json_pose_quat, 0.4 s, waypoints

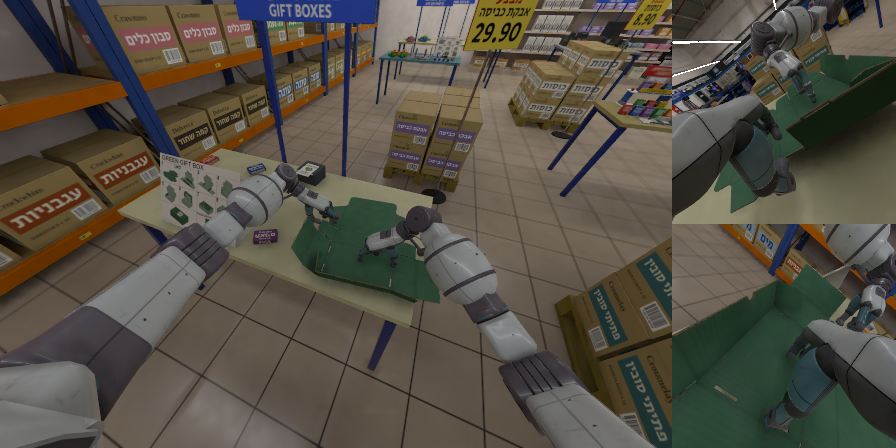R 680 -67 801, 2 1 -100, 5 100 1, 72, tips 22 -7 152, 20 116 154, 9 54 92. L 816 148 836, -1 -25 -97, 11 96 -25, 21, tips 23 -31 129, 25 -89 135, 9 -54 93. Base. Head 8 45. Camera 161 12 1499, 70 10 -71, 14 -99 0
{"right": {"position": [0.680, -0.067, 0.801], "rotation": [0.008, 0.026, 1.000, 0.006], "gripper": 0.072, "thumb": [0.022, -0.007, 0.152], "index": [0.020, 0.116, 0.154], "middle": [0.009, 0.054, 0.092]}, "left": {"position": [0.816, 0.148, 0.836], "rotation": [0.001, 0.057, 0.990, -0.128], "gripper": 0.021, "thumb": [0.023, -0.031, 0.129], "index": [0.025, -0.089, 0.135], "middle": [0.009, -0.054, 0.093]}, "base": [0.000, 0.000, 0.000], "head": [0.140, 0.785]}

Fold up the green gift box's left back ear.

{"right": {"position": [0.679, -0.067, 0.785], "rotation": [0.004, 0.025, 1.000, -0.002], "gripper": 0.057, "thumb": [0.022, -0.001, 0.153], "index": [0.021, 0.116, 0.155], "middle": [0.009, 0.054, 0.091]}, "left": {"position": [0.811, 0.110, 0.848], "rotation": [-0.009, 0.055, 0.972, -0.226], "gripper": 0.017, "thumb": [0.027, -0.034, 0.132]}, "base": [0.000, 0.000, -0.001]}
